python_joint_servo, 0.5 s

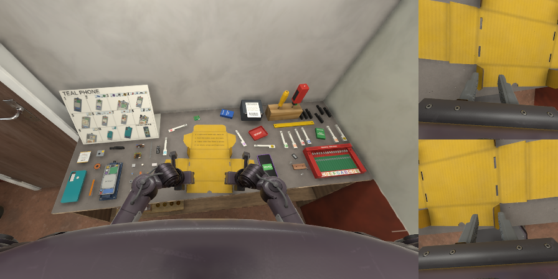R joints -18 10 -14 104 -31 -64 50, 374 -99 873, 24 22 -95, -1 -97 -23, 35. L joints -15 12 -15 103 -35 -63 54, 376 96 873, 24 -23 -95, -1 -97 23, 35. Torso joints 915. Base. Head 0 57. Camera 122 0 1612, 54 0 -84, 0 -100 0
right.servo_j([-0.306, 0.180, -0.240, 1.817, -0.544, -1.109, 0.864])
right.gripper.move(0.035)
left.servo_j([-0.270, 0.216, -0.267, 1.801, -0.605, -1.095, 0.947])
left.gripper.move(0.035)
torso.move(0.915)
base.move(0.000, 0.000, 0.000)
head.move(0.000, 1.000)

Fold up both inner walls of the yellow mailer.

right.servo_j([-0.112, 0.115, -0.034, 1.635, -0.727, -1.271, 0.794])
left.servo_j([-0.077, 0.146, -0.064, 1.607, -0.807, -1.258, 0.882])
head.move(0.002, 1.000)
